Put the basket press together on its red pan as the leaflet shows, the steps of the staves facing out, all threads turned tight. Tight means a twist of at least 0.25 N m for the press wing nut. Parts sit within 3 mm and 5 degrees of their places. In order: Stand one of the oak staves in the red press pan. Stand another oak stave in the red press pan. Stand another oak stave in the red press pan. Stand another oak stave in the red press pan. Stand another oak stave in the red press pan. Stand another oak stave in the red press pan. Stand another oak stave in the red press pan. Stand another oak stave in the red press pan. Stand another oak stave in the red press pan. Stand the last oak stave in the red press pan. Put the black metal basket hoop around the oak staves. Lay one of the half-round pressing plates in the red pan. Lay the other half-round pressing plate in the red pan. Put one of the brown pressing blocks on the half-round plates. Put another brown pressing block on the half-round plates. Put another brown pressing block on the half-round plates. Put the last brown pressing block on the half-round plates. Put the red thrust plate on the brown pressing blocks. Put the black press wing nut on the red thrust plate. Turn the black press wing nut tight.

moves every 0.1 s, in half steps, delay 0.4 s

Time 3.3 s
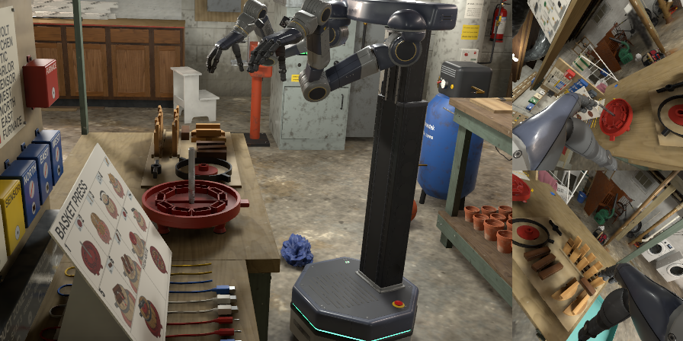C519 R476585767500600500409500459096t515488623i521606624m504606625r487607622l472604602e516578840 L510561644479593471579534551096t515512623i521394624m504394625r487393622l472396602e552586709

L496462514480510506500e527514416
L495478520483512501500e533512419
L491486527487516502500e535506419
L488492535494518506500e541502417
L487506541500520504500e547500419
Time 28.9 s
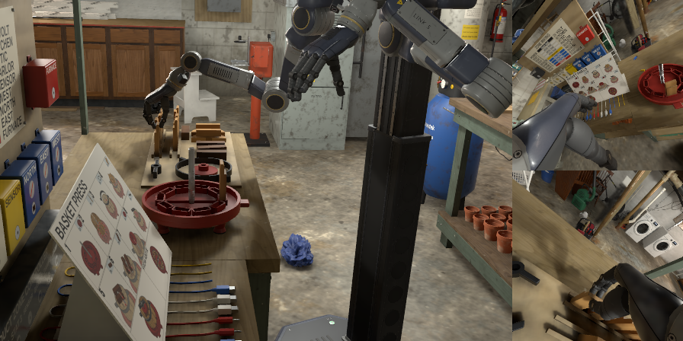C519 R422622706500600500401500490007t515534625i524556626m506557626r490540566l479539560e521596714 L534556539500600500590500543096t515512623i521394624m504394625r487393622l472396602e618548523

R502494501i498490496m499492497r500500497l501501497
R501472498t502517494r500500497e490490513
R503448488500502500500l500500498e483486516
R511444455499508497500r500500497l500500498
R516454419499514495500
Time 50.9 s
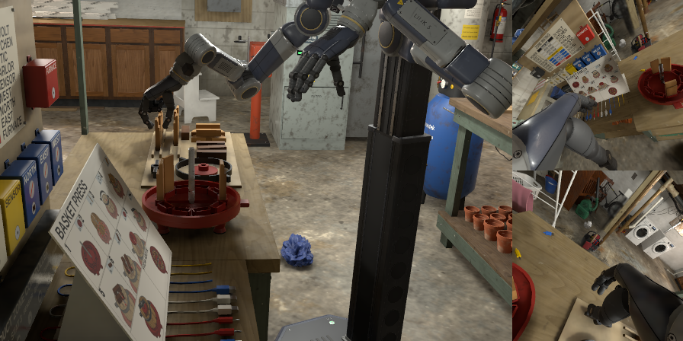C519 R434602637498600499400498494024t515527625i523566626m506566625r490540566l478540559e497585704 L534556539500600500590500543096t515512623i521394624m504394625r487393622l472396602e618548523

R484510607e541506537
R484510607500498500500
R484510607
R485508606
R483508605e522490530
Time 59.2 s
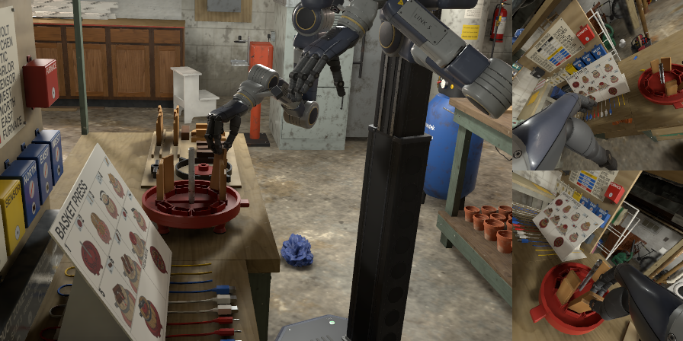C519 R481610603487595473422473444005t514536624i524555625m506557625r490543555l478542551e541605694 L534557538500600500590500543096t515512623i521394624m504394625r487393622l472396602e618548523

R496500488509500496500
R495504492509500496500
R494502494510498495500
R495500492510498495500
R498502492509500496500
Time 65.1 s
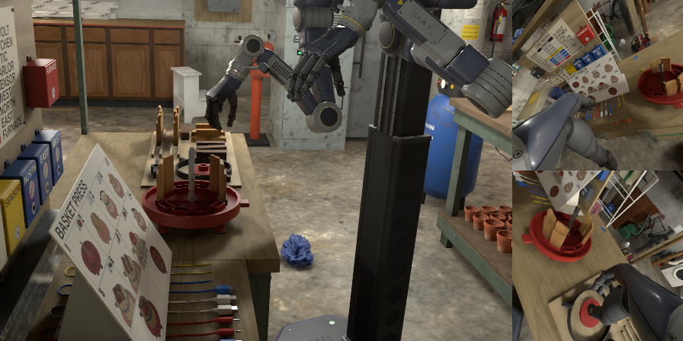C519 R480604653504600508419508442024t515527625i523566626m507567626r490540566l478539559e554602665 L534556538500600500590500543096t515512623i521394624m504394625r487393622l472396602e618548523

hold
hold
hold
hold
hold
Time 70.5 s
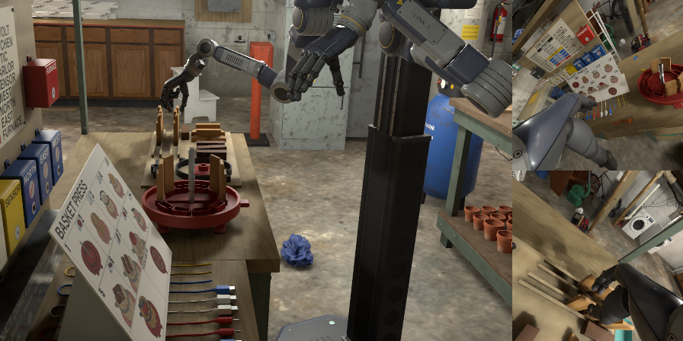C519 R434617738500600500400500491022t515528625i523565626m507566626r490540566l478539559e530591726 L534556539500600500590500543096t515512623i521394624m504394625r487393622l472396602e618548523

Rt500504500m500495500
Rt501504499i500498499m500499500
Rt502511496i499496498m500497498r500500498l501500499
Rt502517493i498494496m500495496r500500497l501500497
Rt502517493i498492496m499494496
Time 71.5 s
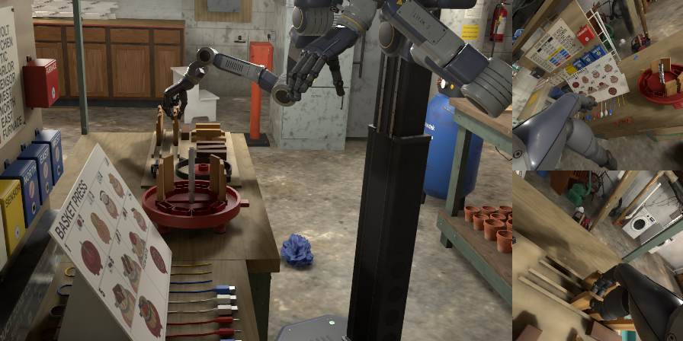C519 R433623738500600500400500491005t515537624i524557625m506557625r491540563l479540556e531593724 L533556539500600500590500543096t515512623i521394624m504394625r487393622l472396602e618548523

R506444421502490497500r499500497l500501498e487492506
R506458401503488495500e484498495
R508466395503490495500e480502490
R509470393500490496500r500501499l500501498e477500491
R508472395500488496500e472496492
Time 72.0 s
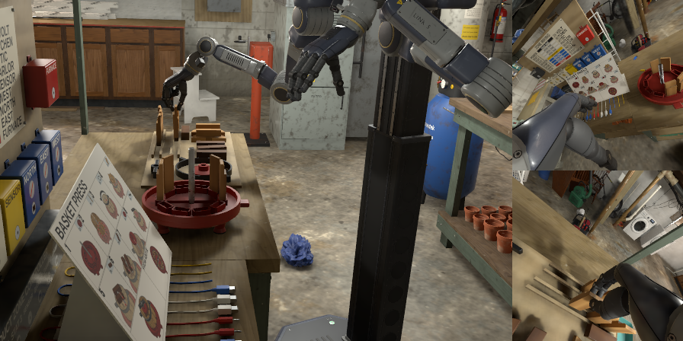C519 R434611729501600501401501488005t515536625i524556625m507557625r490540559l479541554e529591726 L534556539500600500590500543096t515512623i521394624m504394625r487393622l472396602e618548523

R508472395502488497500e464492494
R508472395502490497500r500501499
R509472396503490495500
R508470395503488495500
R508470395502488497500r500502499
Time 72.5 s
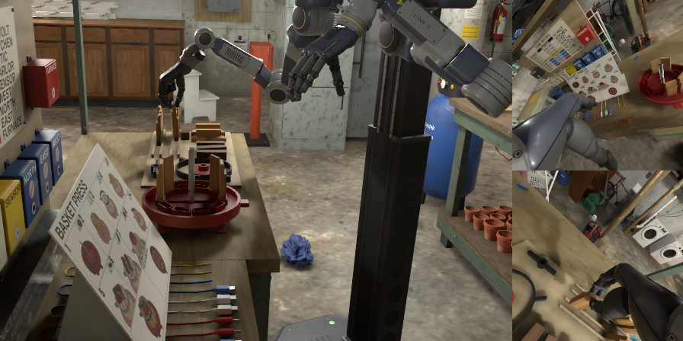C519 R436603699505600504403505478005t515536625i524556625m507557625r490541557l478542551e522591724 L534556539500600500590500543096t515512623i521394624m504394625r487393622l472396602e618548523

R508472395502488497500e435474479
R507472396502490497500e431468475
R508472397502490497500e430468465
R509472396502488497500e432466454
R508472395502488497500e433464445
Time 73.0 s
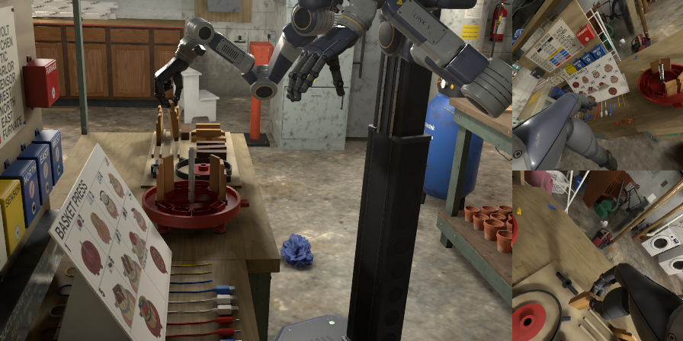C519 R439595670508599508406510468005t515536625i524556625m507557625r490543556l478542551e506585719 L533556539500600500590500543096t515512623i521394624m504394625r487393622l472396602e618548523

R508470395504490498500e435460437
R509470396504490498500e441460431
R508470395501488498500e449458427
R507472396501488498500e455456424
R508472397504488498500e463454419
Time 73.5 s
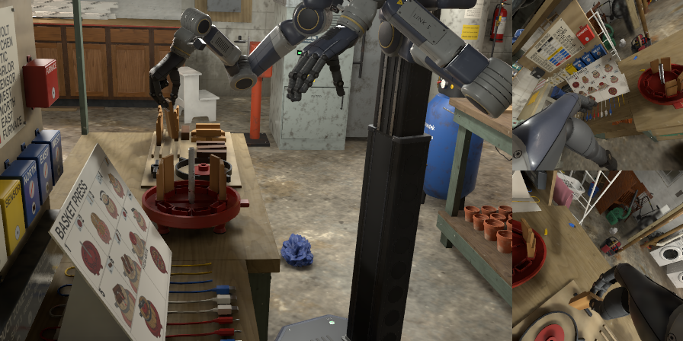C519 R441588641510599512410514459005t515536625i524556625m507557625r490543556l478542551e488576705 L534556539500600500590500543096t515512623i521394624m504394625r487393622l472396602e618548523

R509472396504490498500e470452414
R508470395503490499500
R508470397501490498500
R508472397502488497500
R508472397503488499500
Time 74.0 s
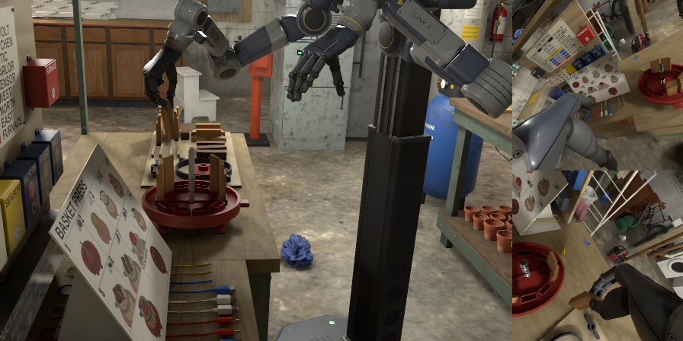C519 R443580612511598517415518450005t515536625i524556625m507557625r490543556l478542551e476563683 L534556538500600500590500543096t515512623i521394624m504394625r487393622l472396602e618548523

R508472397503490499500
R508478397503490499500
R507506404503490499500t503517494i498491497
R506538417502490501500
R503574448e526506457
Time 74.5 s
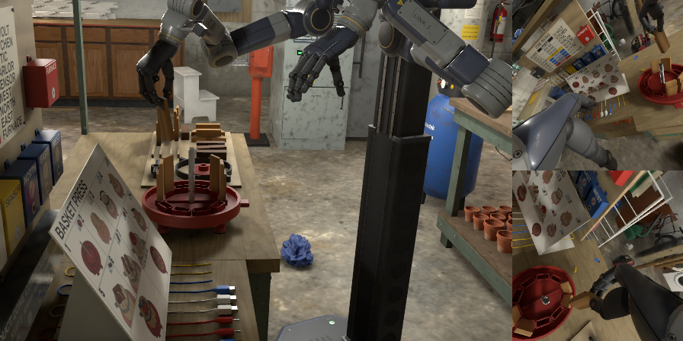C519 R445573583512597521421523443005t515536625i524556625m507557625r490543556l478542551e477549657 L534556538500600500590500543096t515512623i521394624m504394625r487393622l472396602e618548523

R500598477499496502500e515530486
R498610496
R500606504
R501592505
R502570504
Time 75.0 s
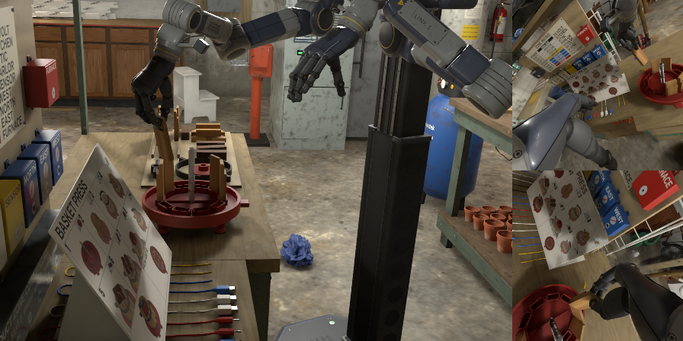C519 R447586564511596525426525438005t515536625i524556626m507557625r490543556l478542551e485546641 L534557538500600500590500543096t515512623i521394624m504394625r487393622l472396602e618548523

R502536504
R501510503
hold
hold
hold
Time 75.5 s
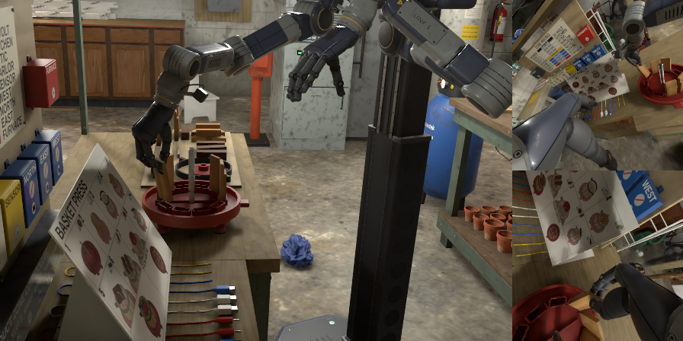C519 R447608564511596524426524437005t515536625i524556626m507557625r490543556l478542551e487555642 L534557538500600500590500543096t515512623i521394624m504394625r487393622l472396602e618548523

hold
R501498505
R500496507
hold
R502498504
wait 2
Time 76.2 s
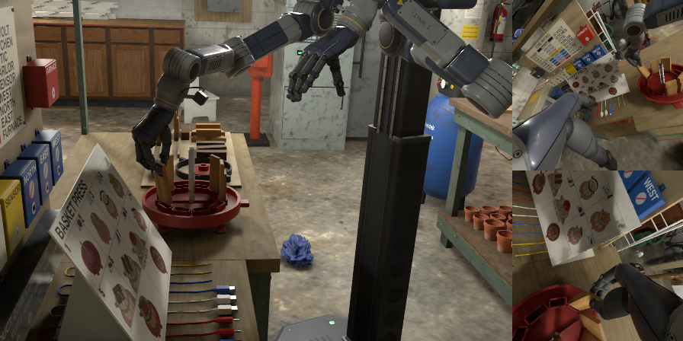C519 R447608564511596524426524437005t515536625i524556626m507557625r490543556l478542551e487556643 L534556538500600500590500543096t515512623i521394624m504394625r487393622l472396602e618548523

R501500505500502500500
R502504508502504501500
R501506510503504502500
R500506507
R501504503500502500500
R501504498
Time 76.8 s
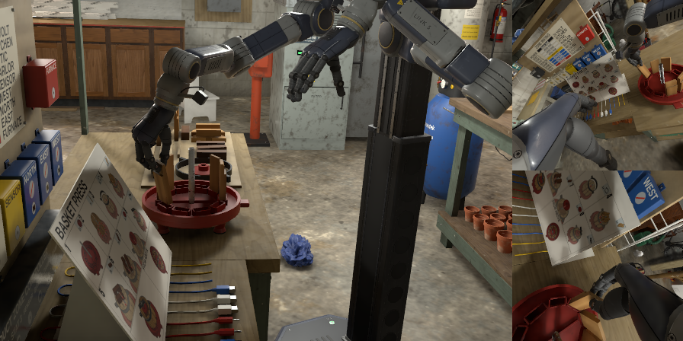C519 R447608564511596524425524438005t515536625i524556626m507557625r490543556l478542551e487556643 L534556538500600500590500543096t515512623i521394624m504394625r487393622l472396602e618548523

R500502496
R502500501496500502500
R506498509492498505500
R507500516491498504500
R507500516491500504500
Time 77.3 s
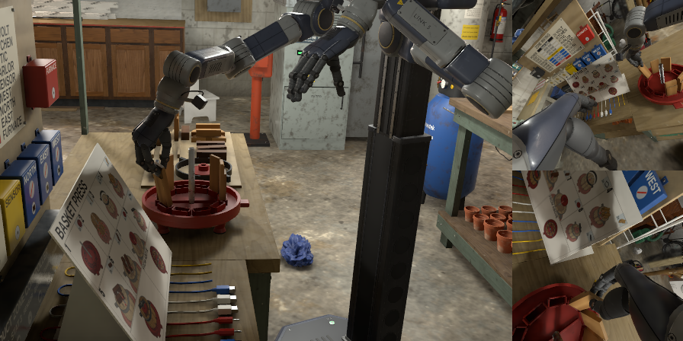C519 R446610564511596525424524440005t515536625i524556626m507557625r490543556l478542551e488556641 L534556538500600500590500543096t515512623i521394624m504394625r487393622l472396602e618548523

R505502515490500505500
R506502513490500505500
R508502514491500504500
R507502516491498504500
R507502516490498505500e494518534
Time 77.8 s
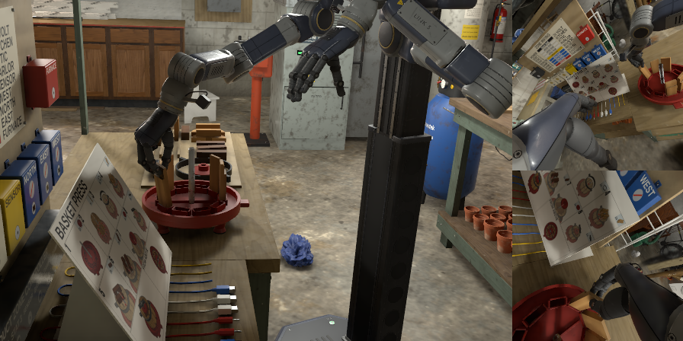C519 R447610566507598518424517438005t515536625i524556626m507557625r490543556l478542551e486562650 L534556539500600500590500543096t515512623i521394624m504394625r487393622l472396602e618548523

R508502514490500505500
R506504513491500504500
R504504512492500502500
R505506510492500502500
R505506510491500504500
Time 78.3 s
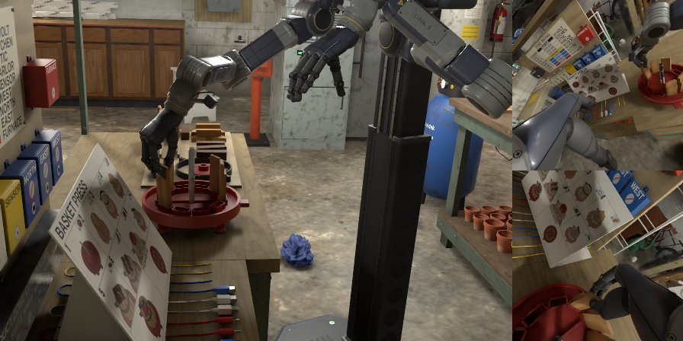C519 R449611569502600509424507436005t515536625i524556626m507557625r490543556l478542551e484568659 L534557538500600500590500543096t515512623i521394624m504394625r487393622l472396602e618548523

R505506510493500503500
R504502509
hold
hold
hold
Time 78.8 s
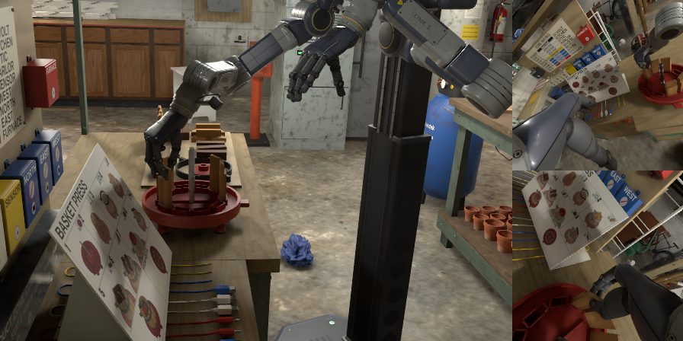C519 R450613571499600501423500436005t515536625i524556626m507557625r490543556l478542551e486573665 L534556538500600500590500543096t515512623i521394624m504394625r487393622l472396602e618548523

hold
R501500503
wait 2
Rt502511497i499494498m499495498
Rt500503499i500499499m500499499
Rt500499500i500501500m500501500
Rt500498500i500503500m500503500
Rt500497500i500504500m500504500
R502500501t500495500i500506500m500505500r500499501l500500501
Rt500493500i500508500m500507500r500498504l500498504
Rl500499503
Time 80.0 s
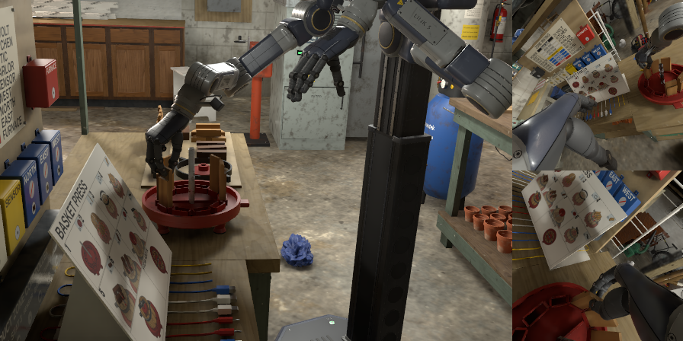C519 R450613571499600500423500436008t515535625i524557626m507558625r490543556l478542551e486573665 L534556538500600500590500543096t515512623i521394624m504394625r487393622l472396602e618548523

Rr500498506l501498505
Ri500501500r500500504l501500503
Rr500500502l500500503
Rr500500502l500500502
Rr500499503
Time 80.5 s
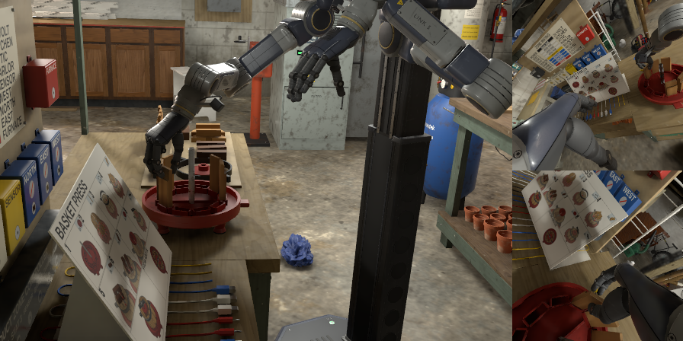C519 R450614571499600500423500436024t515527625i524566626m506566625r490541559l478540554e486573665 L534556538500600500590500543096t515512623i521394624m504394625r487393622l472396602e618548523

hold
R501488503l500500501
R501460503
R499434513r500500501
R494430545499504502500
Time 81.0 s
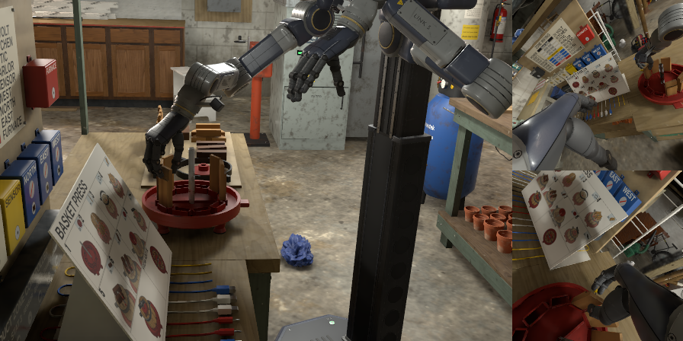C519 R450614571499600500423500436025t515527625i524567626m506567625r490540565l478540558e486573665 L534556538500600500590500543096t515512623i521394624m504394625r487393622l472396602e618548523

R489444575499508502500l501499501e487498553
R486474597498510499500e495512570
R483496609499510497500
R482506611501512498500
R483508609501512498500
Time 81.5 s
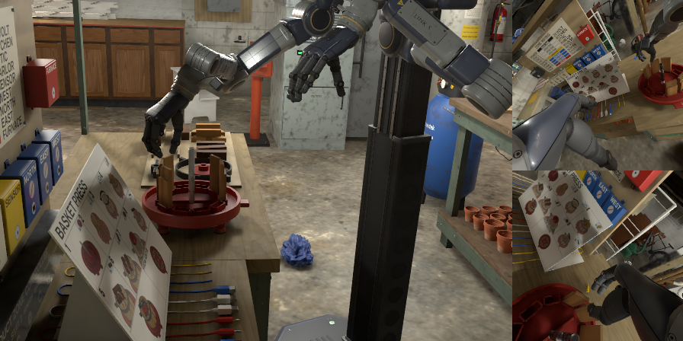C519 R448599579498600500422498438025t515527625i524567626m506567625r490540566l478539559e483571671 L534557538500600500590500543096t515512623i521394624m504394625r487393622l472396602e618548523

R483510609501510498500e528528573
R483508609500510500500e532524571
R483508609502512501500e538522565
R482508611501512498500e541522560
R482508611501512498500e544520555
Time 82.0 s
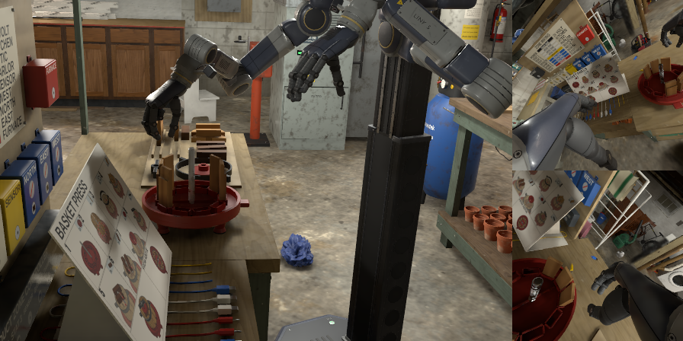C519 R443600608499600499416499446025t515527625i524567626m506567625r490540566l479539560e488580692 L534557538500600500590500543096t515512623i521394624m504394625r487393622l472396602e618548523

R483508609500512500500e544518550
R484508607500510500500
R484508607501510498500
R481508608501512498500
R481508608500512500500e541506532
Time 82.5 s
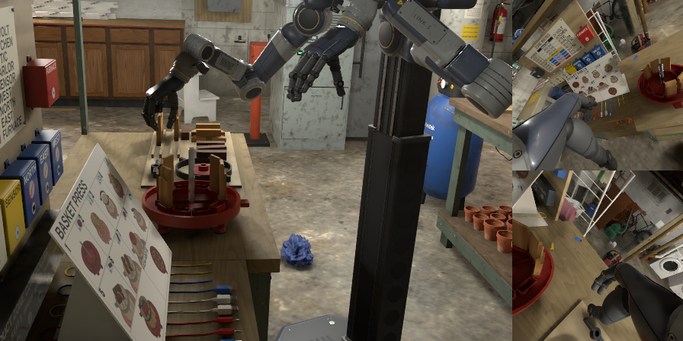C519 R437603638499600499410499456025t515527625i524567626m506567625r490540566l479539560e500586709 L534556539500600500590500543096t515512623i521394624m504394625r487393622l472396602e618548523

R483508609500512500500e539502533
R483508609502512501500
R484508607502510501500
R484508607500510500500
R483508609500512500500
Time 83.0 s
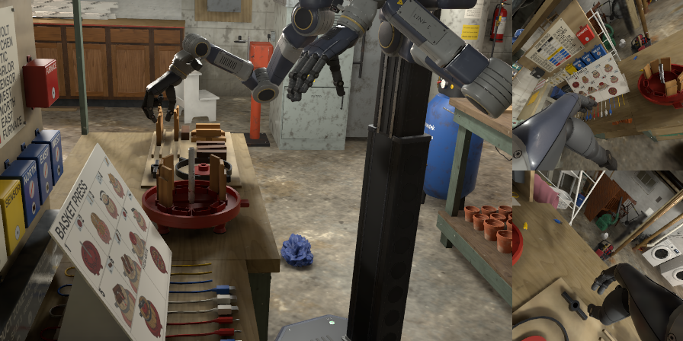C519 R431605667499600499406499466025t515527625i524567626m506567625r490540566l479539560e512589719 L534556539500600500590500543096t515512623i521394624m504394625r487393622l472396602e618548523

R483508609500512500500e514488527
R482508606500512500500
R483506609500512500500
R484506607500512500500
R484508607500512500500
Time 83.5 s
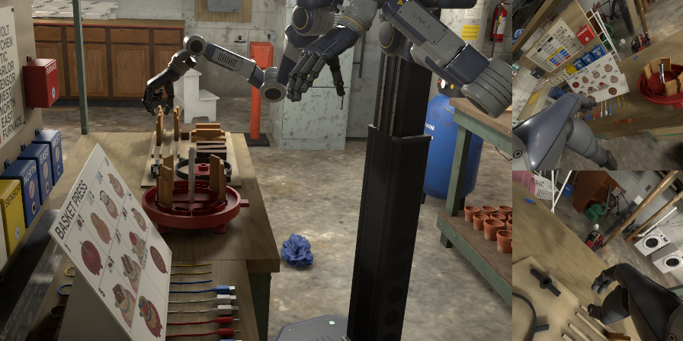C519 R426608697499600499403499476025t515527625i524567626m506567625r490540566l479539560e519589725 L534556539500600500590500543096t515512623i521394624m504394625r487393622l472396602e618548523

R484510607500510500500e496478526
R485516598502510501500e495478523
R490526571502508501500
R496532542
R500520516502502501500
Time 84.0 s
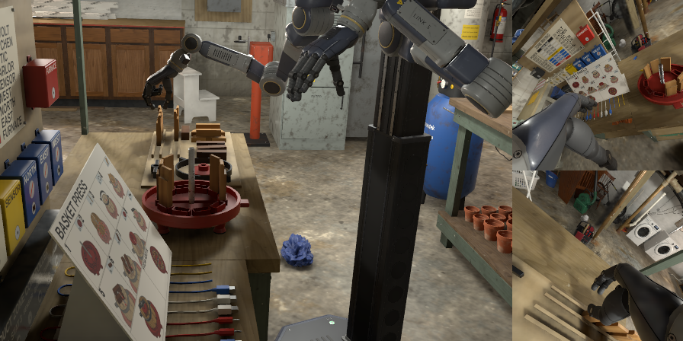C519 R420610726500600499401500487025t515527625i524567626m506567625r490540566l479539560e519584731 L534556539500600500590500543096t515512623i521394624m504394625r487393622l472396602e618548523

hold
hold
hold
hold
hold
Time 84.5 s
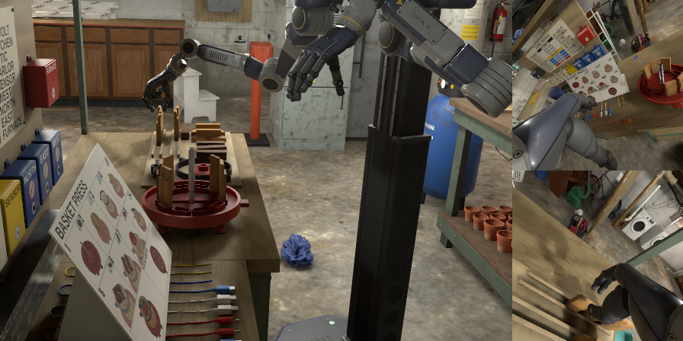C519 R418616737500600500400500491025t515527625i524567626m506567625r490540566l479539560e519583732 L533556539500600500590500543096t515512623i521394624m504394625r487393622l472396602e618548523

R501498498
R502498497
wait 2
R503514502t500503500i500497500m500498500
R503528502498498499500t500506500i500494500m500495500
R503532499t500506500i500494500
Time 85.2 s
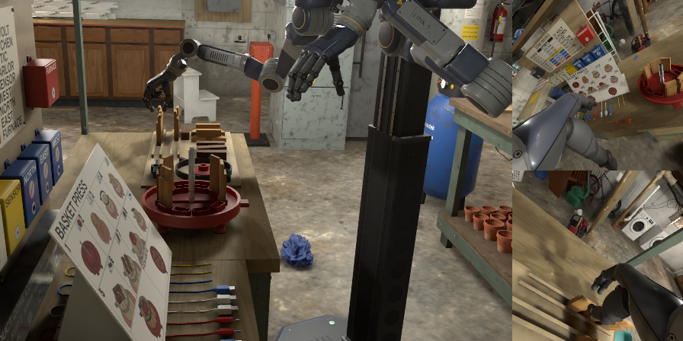C519 R418616736499600500400499491025t515527625i524567626m506567625r490540566l479539560e519583732 L533556539500600500590500543096t515512623i521394624m504394625r487393622l472396602e618548523

R503526499500500500500t500506500i500493500m500495500
R503516499t500506500i500493500m500495500
Rt500506500i500493500m500495500
Rt500502500m500495500
Rt500501499i499499499m500495500
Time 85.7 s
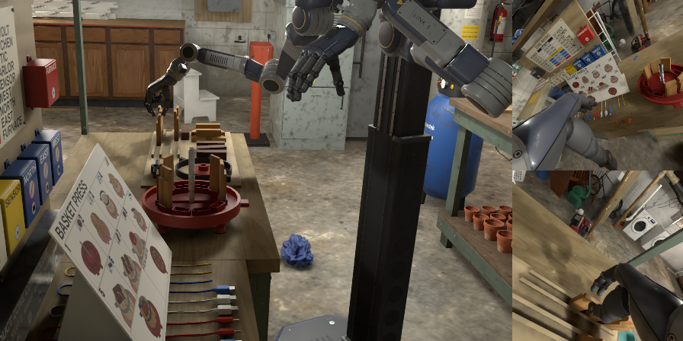C519 R419621736500600499401500490014t515532625i524561626m506562625r490540566l479539560e520585730 L533556539500600500590500543096t515512623i521394624m504394625r487393622l472396602e618548523

Rt501507498i499495498m500498499
Rt502515496i498493498m500497498r500501498l500501498
Rt502520493i498490497m499495496r500500497l501500497
R503494499t502520493m499493496
R504472498i498489496r500500497l501500497
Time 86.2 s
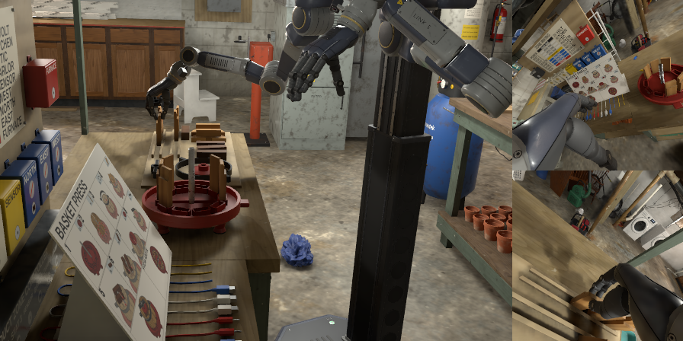C519 R419623736500600500401500490007t514534625i524556626m507556626r490540566l479539560e520585730 L534556539500600500590500543096t515512623i521394624m504394625r487393622l472396602e618548523

R504444493500498500500t502518494r500500497
R506420478501494498500l500500498e489476522
R510408460501492498500i497490496r500500497l500500498e487474522
R515414441501488498500e485478514
R518426424502486497500r499500497l500501498e481484507
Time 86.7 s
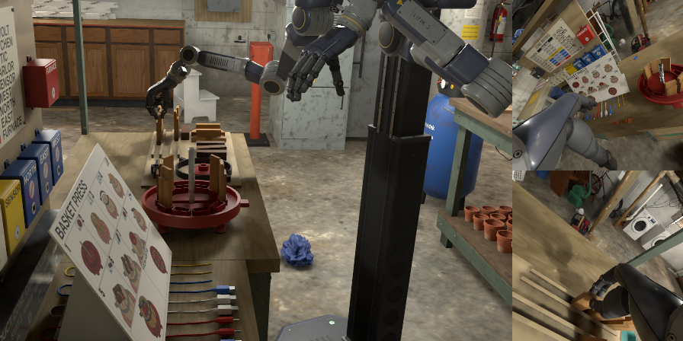C519 R419619736500600500401500490005t514536625i525555626m506557625r491540563l480539556e519584731 L533556539500600500590500543096t515512623i521394624m504394625r487393622l472396602e618548523

R521442412502484497500e480486502
R522452406502482497500
R523462404500480496500t504519493r500501498l500501498
R523470400500478496500
R524472398502478497500
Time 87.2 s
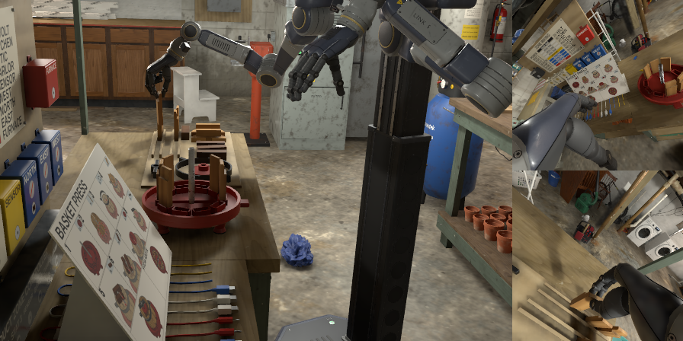C519 R422598721502600502402502480005t514536625i525555626m506557625r490540559l479540553e515579735 L534556539500600500590500543096t515512623i521394624m504394625r487393622l472396602e618548523

R524472398504480498500r500502499l500501500e462486489
R524474398502480497500e459480487
R523474400502480497500e455480482
R523474400504480498500
R524474398504480498500
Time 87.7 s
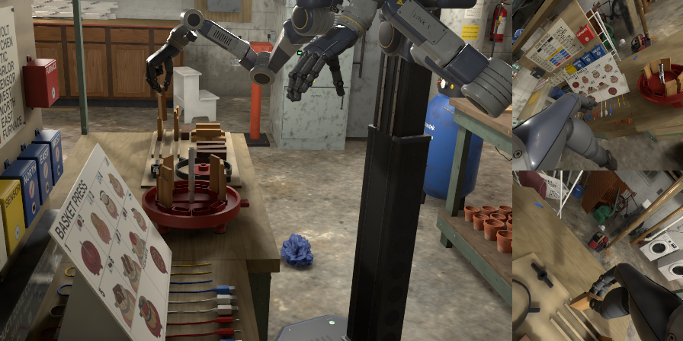C519 R429589694504600505408506461005t514536625i525555626m506557625r490541557l478541551e508577731 L533556539500600500590500543096t515512623i521394624m504394625r487393622l472396602e618548523

R524474398502480497500
R526474399502478497500e445470460
R525472401504478498500e444466457
R525474401504480498500e445466448
R524474398503480499500e447466440
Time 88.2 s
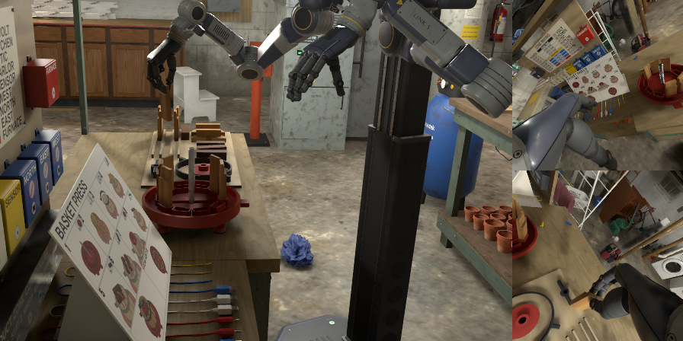C519 R435582666506599509417510445005t514536625i525555626m506557625r490542556l478542551e494571723 L534556539500600500590500543096t515512623i521394624m504394625r487393622l472396602e618548523

R524474398503480499500e452466433
R525474401503480499500e456464429
R525474401503480499500e461462425
R525474401503480499500e467462419
R526474399503480499500e473460413
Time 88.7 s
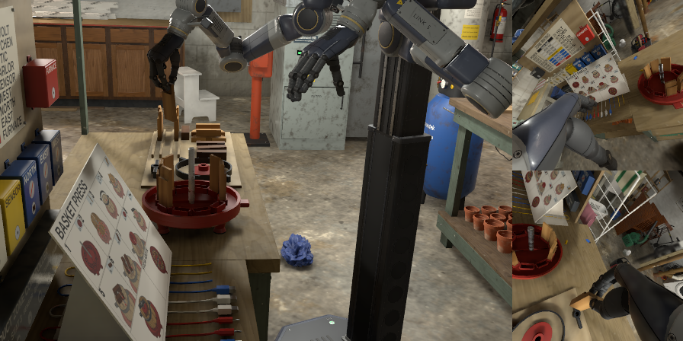C519 R442575638505599514430514430005t514536625i525555626m506557625r490542556l478542551e480561708 L534556539500600500590500543096t515512623i521394624m504394625r487393622l472396602e618548523

R525474401503480499500e480462413
R525474401503480499500e486458412
R525472401503480499500
R525474401503480502500
R525482401503480502500
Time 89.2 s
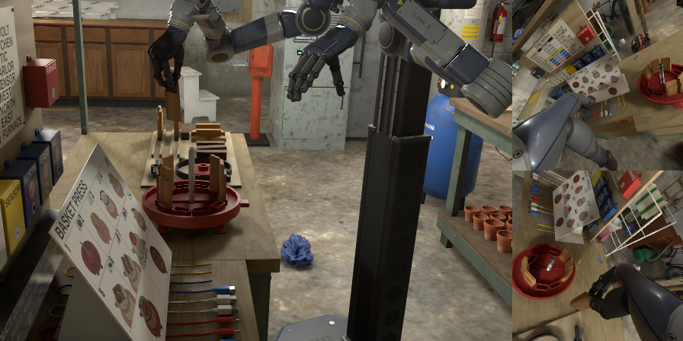C519 R449568610503598519444518419005t514536625i525555626m506557625r490542556l478542551e472551686 L534556538500600500590500543096t515512623i521394624m504394625r487393622l472396602e618548523

R525492401504480500500
R523516404503480499500
R522540413502482501500e528494430
R516566430501484503500e525508447
R513584447501488503500
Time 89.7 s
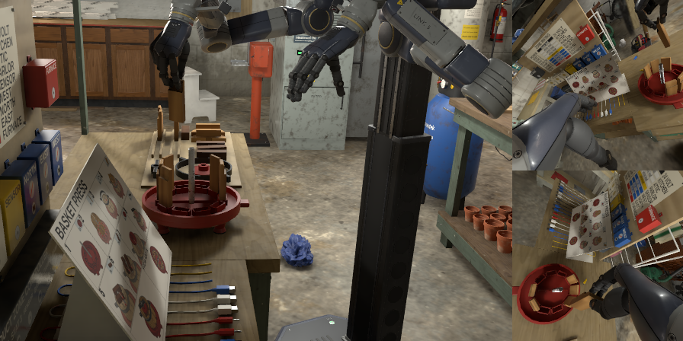C519 R456562582500597524461522411005t514536625i525555626m506557625r490542556l478542551e474540660 L534556538500600500590500543096t515512623i521394624m504394625r487393622l472396602e618548523

R510598464500492500500
R507602476500494500500
R504606486
R502604492499498502500
R503588499
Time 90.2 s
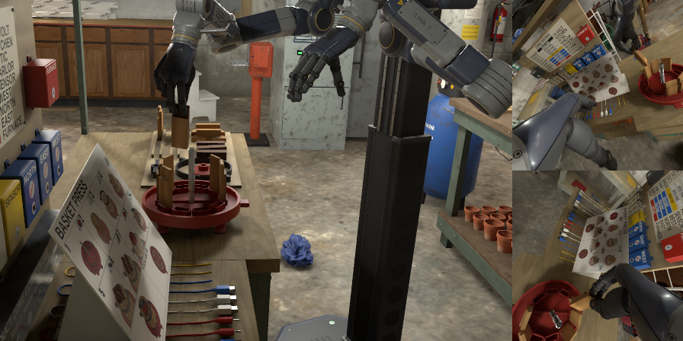C519 R461578561496596526475524406005t514536625i525555626m506557625r490542556l478542551e481544646 L534556538500600500590500543096t515512623i521394624m504394625r487393622l472396602e618548523

R502566501
R502536504e503510502
hold
hold
Rt505518494m499492496r500501500
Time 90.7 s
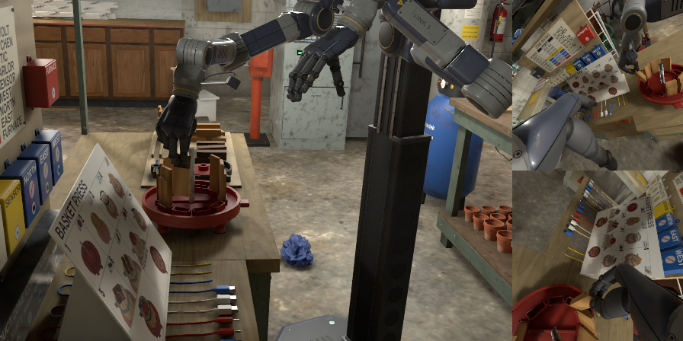C519 R461605557495596527477525406005t514536625i525555626m506557625r490542556l478542551e486555645 L534556538500600500590500543096t515512623i521394624m504394625r487393622l472396602e618548523

hold
R501498503
R500500504499504502500
R499502506497512501500
R498506508497516501500
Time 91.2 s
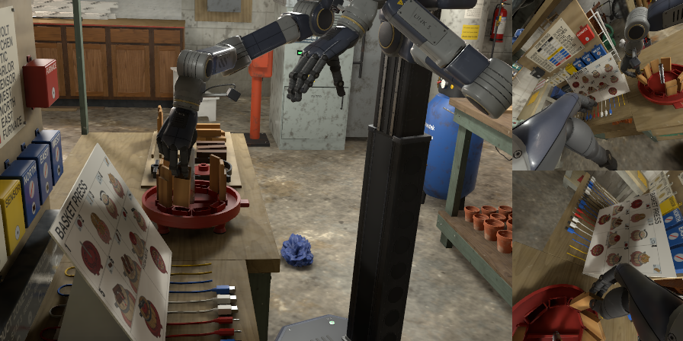C519 R462608558495596526477524406005t515536625i525555626m506557625r490543556l478542551e485555645 L534556538500600500590500543096t515512623i521394624m504394625r487393622l472396602e618548523

R499506506
R501504503
R505504499
R507502497499500502500
R503500502496500500500
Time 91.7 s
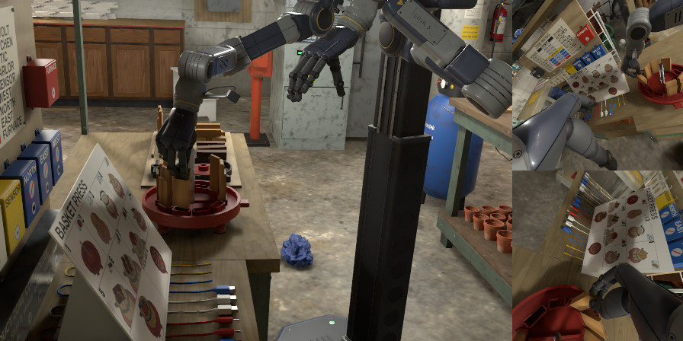C519 R461609558496597525469523408005t515536625i525555626m506557625r490543556l478542551e485556646 L534556538500600500590500543096t515512623i521394624m504394625r487393622l472396602e618548523

R501500510491500499500
R500500516489500498500
R499502518489498498500t503518494i497489496
R498502515488498497500
R498502515488500497500
